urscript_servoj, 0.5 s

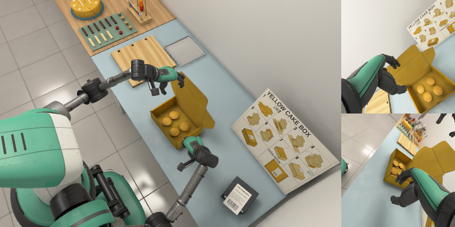R joints 51 23 -19 91 68 -97 -49, 546 -126 901, 4 4 -100, 17 98 5, 45, tips 15 17 124, 24 77 126, 6 77 125, -10 40 66, -21 39 60. L joints 78 22 -36 98 37 -100 33, 606 96 1094, 15 -3 -99, -98 14 -15, 62, tips 15 -8 125, 24 -85 126, 7 -86 125, -10 -40 66, -21 -39 60. Torso joints 208. Base. Camera 263 -405 1965, 27 40 -88, 83 -56 -1
servoj([0.8826, 0.4014, -0.3244, 1.5843, 1.1910, -1.6874, -0.8487]) # right
rq_move(137) # right
set_thumb([0.015, 0.017, 0.124]) # right
set_index([0.024, 0.077, 0.126]) # right
set_middle([0.006, 0.077, 0.125]) # right
set_ring([-0.010, 0.040, 0.066]) # right
set_little([-0.021, 0.039, 0.060]) # right
servoj([1.3656, 0.3876, -0.6262, 1.7077, 0.6421, -1.7390, 0.5774]) # left
rq_move(89) # left
set_thumb([0.015, -0.008, 0.125]) # left
set_index([0.024, -0.085, 0.126]) # left
set_middle([0.007, -0.086, 0.125]) # left
set_ring([-0.010, -0.040, 0.066]) # left
set_little([-0.021, -0.039, 0.060]) # left
set_torso([0.208])
set_base([0.000, 0.000, 0.0000])

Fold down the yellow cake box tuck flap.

servoj([1.0166, 0.2244, -0.5066, 1.3123, 1.1363, -1.6544, -0.9895]) # right
rq_move(145) # right
set_thumb([0.015, 0.018, 0.124]) # right
set_index([0.024, 0.075, 0.125]) # right
set_middle([0.006, 0.075, 0.125]) # right
set_ring([-0.010, 0.040, 0.067]) # right
set_little([-0.020, 0.039, 0.060]) # right
servoj([1.6452, 0.1215, -0.7071, 0.9997, 0.5371, -1.6208, 0.5308]) # left
set_index([0.024, -0.086, 0.126]) # left
set_middle([0.007, -0.087, 0.125]) # left
set_base([0.000, 0.000, 0.0001])
